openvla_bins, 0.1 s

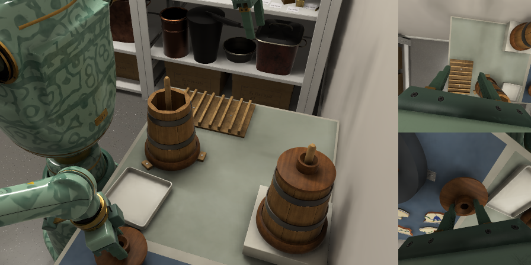R -170 238 816, 25 64 72, -32 -65 69, 40. L 144 -270 981, 24 78 58, -43 62 -65, 65. Base. Camera 796, 0 -72 -69

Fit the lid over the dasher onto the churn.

134 109 129 128 128 128 1 128 128 128 128 128 128 151 128 128 128
